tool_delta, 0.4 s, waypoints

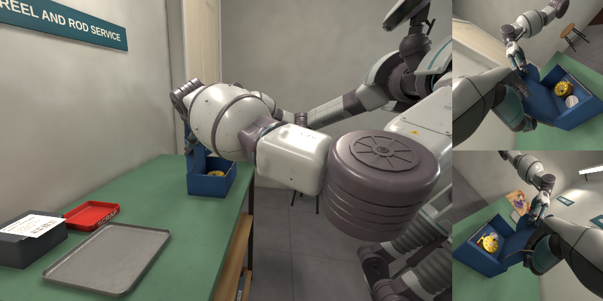R -73 198 992, -45 88 -15, -23 -28 -93, 11, tips 21 48 148, 30 75 151, 6 85 152. L -121 196 789, -33 88 34, -22 28 -93, 56, tips 19 -15 153, 30 -90 154, 6 -93 155. Base. Camera 1211, 0 27 96, 100 1 0

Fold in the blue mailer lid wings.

R510513501508491528502t501497502i500502502m500495501 L511490504491491470492t502499500i500508500m500507499 B500500500
